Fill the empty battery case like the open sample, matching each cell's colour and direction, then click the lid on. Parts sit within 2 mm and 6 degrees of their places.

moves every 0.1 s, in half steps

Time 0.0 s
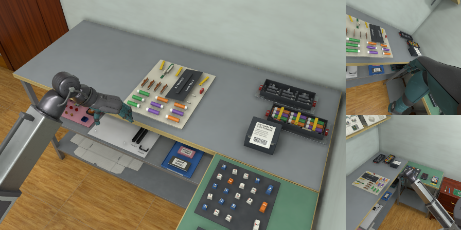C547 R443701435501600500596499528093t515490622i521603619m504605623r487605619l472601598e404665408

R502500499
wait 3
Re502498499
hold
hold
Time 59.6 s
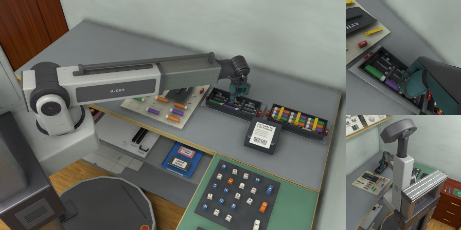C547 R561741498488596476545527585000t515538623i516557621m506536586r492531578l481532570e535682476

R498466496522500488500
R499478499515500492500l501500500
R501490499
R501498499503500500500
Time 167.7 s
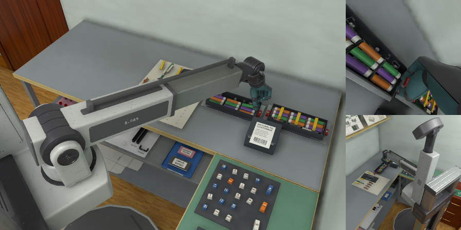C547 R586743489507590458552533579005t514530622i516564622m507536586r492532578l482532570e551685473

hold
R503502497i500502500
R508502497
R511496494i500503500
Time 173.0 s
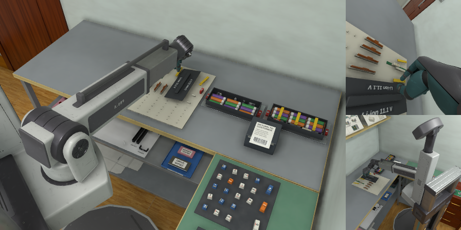C547 R495734546524596515438503579000t515535622i516560621m506536587r491531579l482532570e492680497

R371506505503450506500
R377510499502452504500
R394514495502458504500
R413514491502464504500
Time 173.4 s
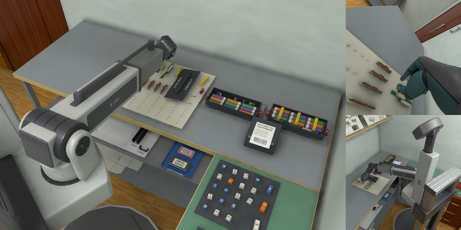C547 R470736546516596523417501555000t515535622i516560621m506536587r491531579l482532570e478682500

R436512490502472504500
R460510493500482503500
R481506497
hold
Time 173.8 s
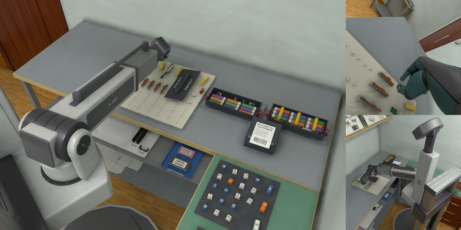C547 R463738545513596525411500546000t515535622i516560621m506536587r491531579l482532570e473684501

hold
hold
hold
hold
R504500498
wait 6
Rt506506500i502499500
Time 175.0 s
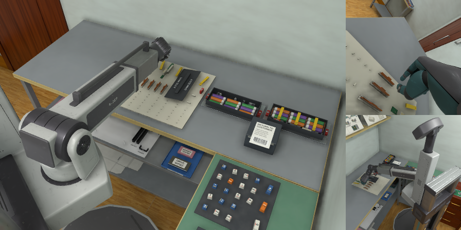C547 R463738545513596525411500546000t515535622i516560621m506536587r491531579l482532570e473685500

hold
hold
Ri502500501
hold
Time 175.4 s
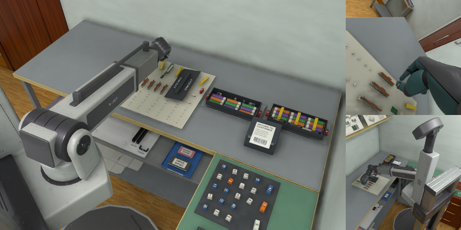C547 R463738545513596525411500546000t521541622i518559622m506536587r491531579l482532570e473685500

Ri502502501
Ri501503501
hold
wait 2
R498508496499500501500
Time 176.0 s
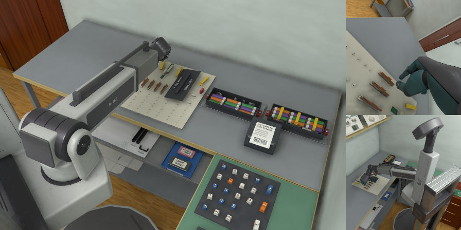C547 R463738545513596525411500546000t521541622i521562623m506536587r491531579l482532570e473685500

R494520492
R491530489
R491532489
R494530495
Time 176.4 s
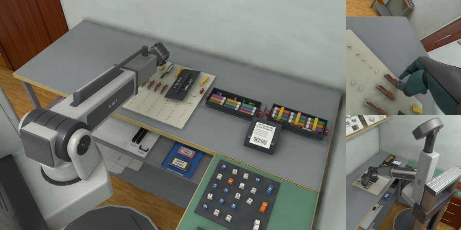C547 R461744543512596524411500546000t521541622i521562623m506536587r491531579l482532570e471689499

R497524497
R499516501499502501500
R499508501
R499504501500500500500
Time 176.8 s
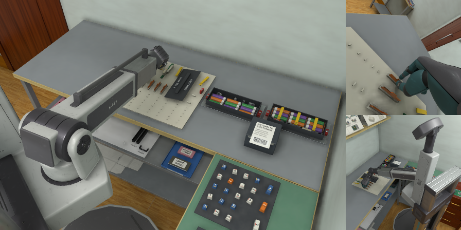C547 R460747543512597523412500547000t521541622i521562623m506536587r491531579l482532570e471692499

hold
hold
hold
Ri501491498
Ri501492498
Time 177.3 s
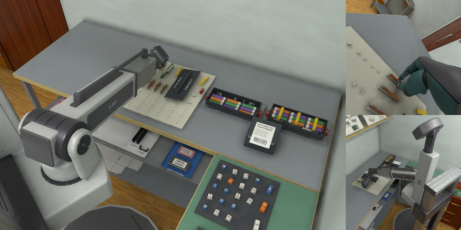C547 R460748543512596524411500546000t521541622i521558622m506536587r491531579l482532570e471693499

hold
Ri500496499
Ri499492497
Rt500501499i499491497
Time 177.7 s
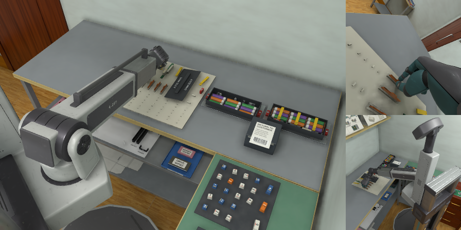C547 R460748543512596524411500546000t521539622i521553620m506536587r491531579l482532570e471693499

Rt500503498
Rt501506497
Rt502508497
hold
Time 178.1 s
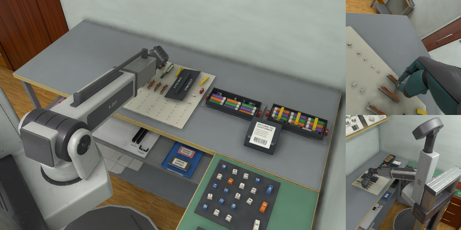C547 R460748543512596524411500546000t521539622i521552620m506536587r491531579l482532570e471693499

hold
R501494499
R503488500
R504476498
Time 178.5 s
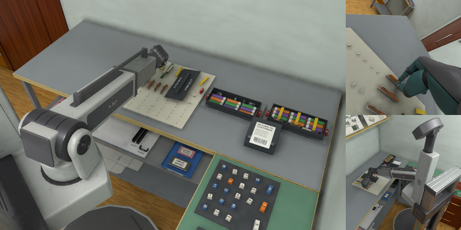C547 R460746543512596524411500546000t521539622i521552620m506536587r491531579l482532570e471692499

R510464498
R534454496497500500500
R563454493493500502500
R594462489490500502500
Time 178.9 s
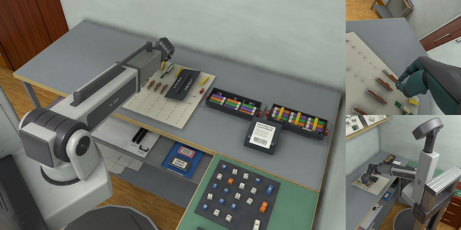C547 R466738542512597522411501546000t521539622i521552620m506536587r491531579l482532570e476684499

R614472482490500502500
R622484476489500501500
R626494469489500501500
R623498463489502501500
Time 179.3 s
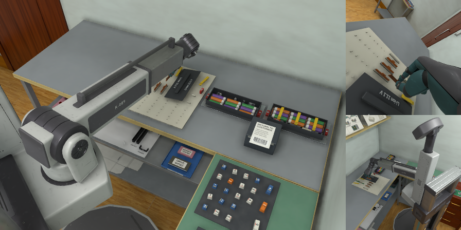C547 R494734536511599513411503546000t521539622i521552620m506536587r491531579l482532570e498680500

R621500459489502501500
R620500455489500501500
R617502452489500501500
R615504448489500501500
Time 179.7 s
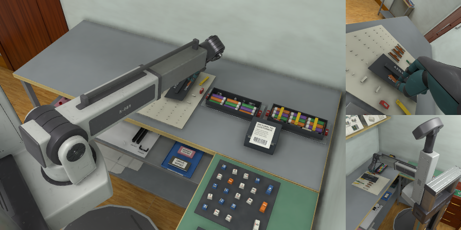C547 R519734526510599505412506546000t521539622i521552620m506536587r491531579l482532570e521680496

R608508447492500500500
R591512451492500500500
R574512457492500500500
R552510469
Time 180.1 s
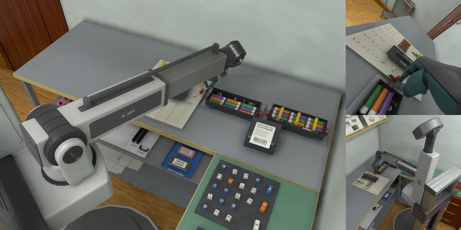C547 R535736517509600500412508546000t521539622i521552620m506536587r491531579l482532570e539681491

R533508479
R516504488
R506500497499500499500
hold
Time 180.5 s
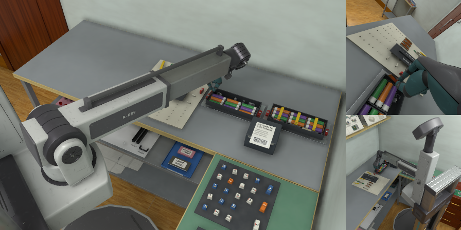C547 R540737514509600499412509546000t521539622i521552620m506536587r491531579l482532570e543682489

hold
hold
R501500499
R500506500
R497514500496498499500
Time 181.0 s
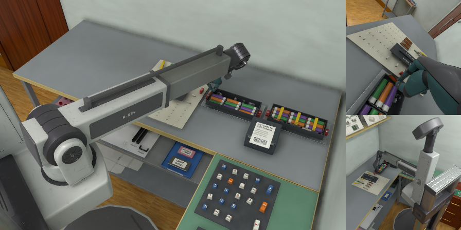C547 R539738514509600499412509546000t521539622i521552620m506536587r491531579l482532570e542683489

R496522502494496497500
R496526502494494497500
R496524502496494499500
R499518499
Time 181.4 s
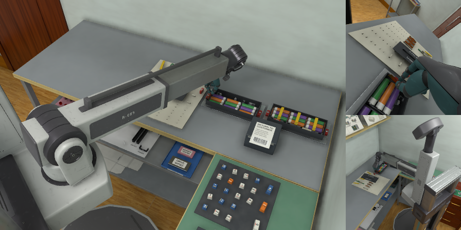C547 R538743515511599495410512542000t521539622i521552620m506536587r491531579l482532570e541686492

R503512500499500499500
R504506501
R503502503
hold
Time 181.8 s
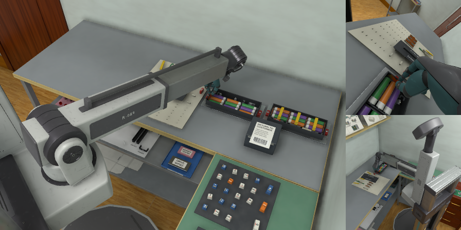C547 R539745515512599495410513542000t521539622i521552620m506536587r491531579l482532570e541688493

hold
hold
Rt498495501i500507502
Rt497492502i499508502
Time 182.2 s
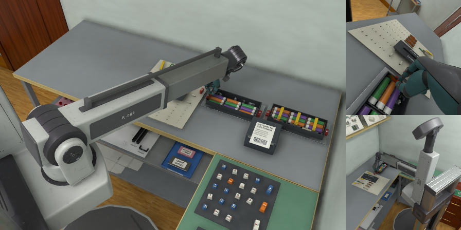C547 R539745515512599495410513542000t521538622i521555621m506536587r491531579l482532570e541688493

Rt497491502i499507502
Rt500498500i500505501
Rt501503499
hold
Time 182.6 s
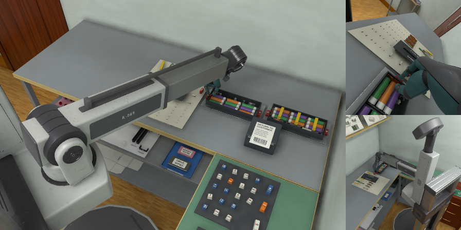C547 R539745515512599495410513542000t520534623i521562623m506536587r491531579l482532570e541688493

Rt501503499
Rt501502500
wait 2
R501492499
R503482500
